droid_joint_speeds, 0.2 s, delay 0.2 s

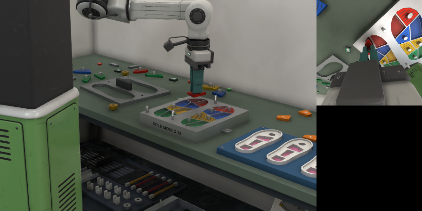R joints -44 51 113 117 -45 -91 -28, 568 -164 70, 0 0 -100, -81 -59 0, 10. Torso joints 468. Base. Camera -858 -569 531, 89 33 -33, 35 -94 1

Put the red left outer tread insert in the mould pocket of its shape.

[0.00, 0.00, 0.00, 0.00, 0.00, 0.00, 0.00, 1.00, 0.000, 0.000, 0.000, 0.00]
